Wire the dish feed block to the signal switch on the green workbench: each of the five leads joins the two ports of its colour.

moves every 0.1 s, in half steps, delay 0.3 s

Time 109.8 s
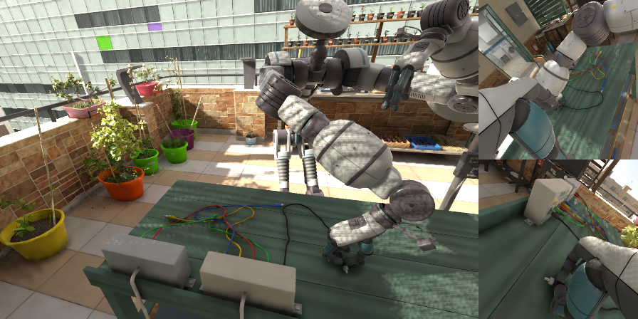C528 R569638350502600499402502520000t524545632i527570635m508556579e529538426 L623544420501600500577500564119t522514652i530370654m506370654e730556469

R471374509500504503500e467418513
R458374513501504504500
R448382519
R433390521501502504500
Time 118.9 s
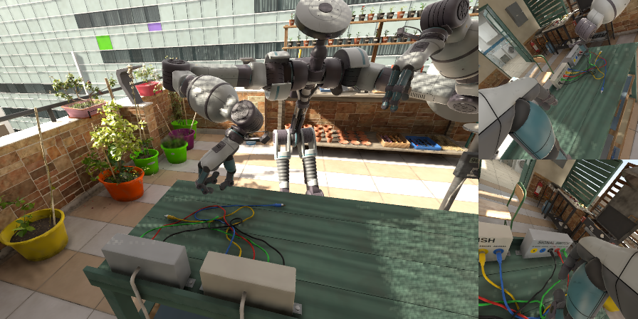C528 R484602392493600493420490441009t524537633i526580635m508555592e432528497 L623544420500600500577500564119t522514652i530370654m506370654e730556469

R601534558506440495500e492512518
R598544557506444495500e497510508
R593560554506450495500
R580570549506456498500
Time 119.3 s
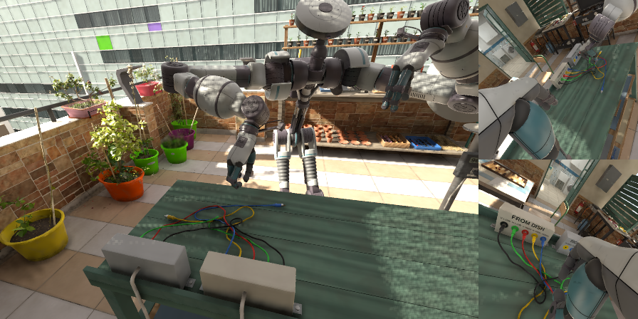C528 R502604402498600494447494415009t524537633i526580635m508555592e430531502 L623544420501600500577500564119t522514652i530370654m506370654e730556469

R560576538504466499500e504524483
R541570525503476497500e504536489
R524554516503486497500e500536494
R512532508500494497500
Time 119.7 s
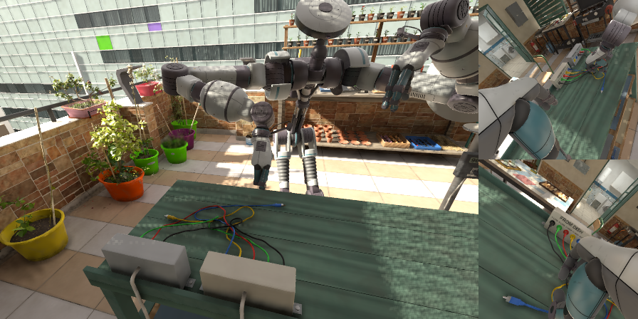C528 R520615413500600498480498402009t524537633i526580635m508555592e430533501 L623544420501600500577500564119t522514652i530370654m506370654e730556469

R504520505
hold
R502500499
hold
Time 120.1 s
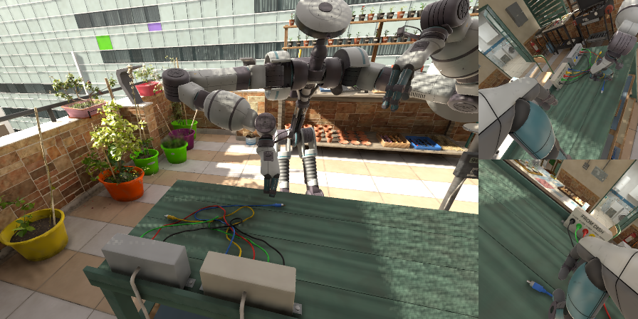C528 R526626417500600499491499400009t524537633i526580635m508555592e431539498 L623544420501600500577499564119t522514652i530370654m506370654e730556469

hold
R507512496
R516526491500502500500
R523548487
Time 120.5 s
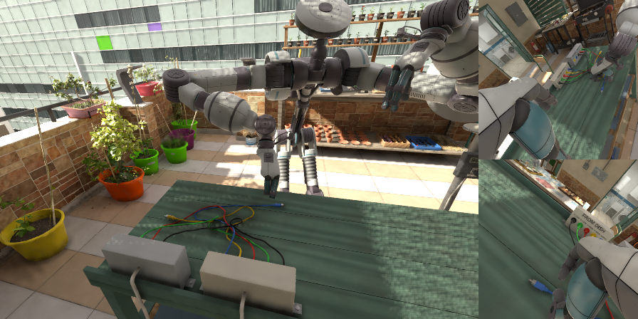C528 R527626417501600499491499400009t524537633i526580635m508555592e431539498 L623544420501600500577500564119t522514652i530370654m506370654e730556469

R523562487502504499500
R516558491
R507544496
R503526500
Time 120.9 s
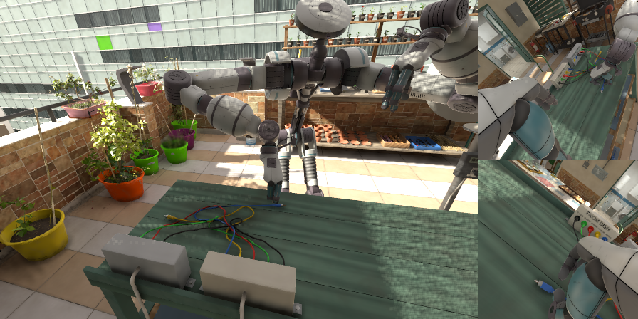C528 R530633415501600499490499400009t524537633i526580635m508555592e433540493 L623544420501600500577500564119t522514652i530370654m506370654e730556469

R501514502
hold
hold
hold
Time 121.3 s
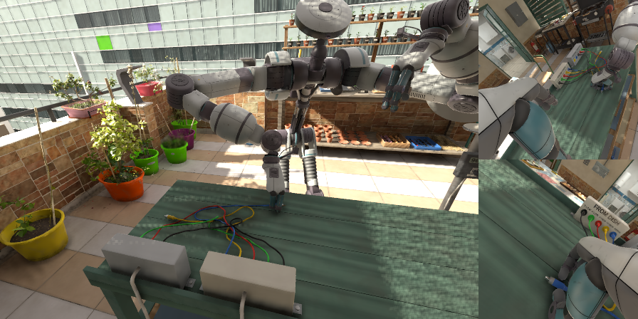C528 R532641414502600499489500401009t524537633i526580635m508555592e436543487 L623544420501600500577500564119t522514652i530370654m506370654e730556469

hold
Rt500501500i500499500
Rt500504500i500495500
hold
Rt500504500i500495500
Ri500495500
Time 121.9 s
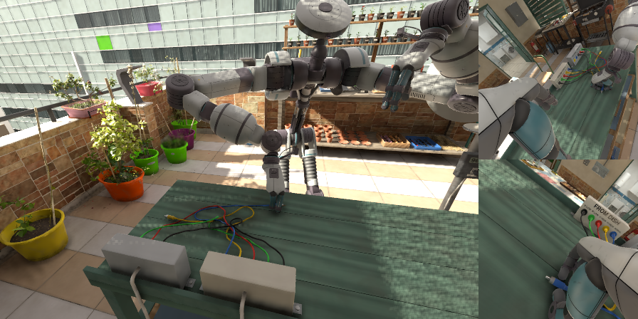C528 R532641414502600499489500401008t524538633i526579635m508555592e436543487 L623544420501600500577500564119t522514652i530370654m506370654e730556469

Rt500502500i500495500
Rt500503500i500495500
Rt501503498i501496498
Rt502513493i503488493m500500497
